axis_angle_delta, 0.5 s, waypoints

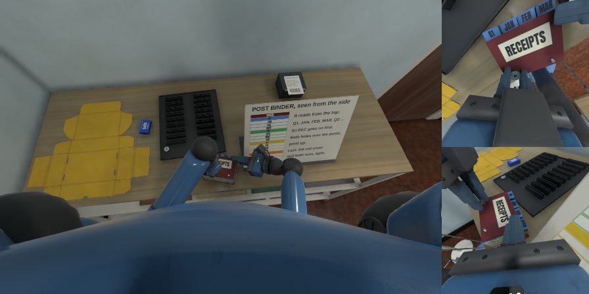R 375 -62 89, 33 81 -49, 93 -38 0, 0. L 325 47 91, 1 -1 -100, -67 -74 0, 22. Base. Head 0 66. Camera 89 0 854, 41 0 -91, 0 -100 0

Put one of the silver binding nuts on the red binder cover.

right position: -0.1 0.0 -0.3; rotation: -0.68 0.73 0.09 0.7
left position: -0.1 0.1 -0.2; rotation: 0.00 0.00 -1.00 65.4; gripper: 0.0
base: 0.0 0.0 0.0
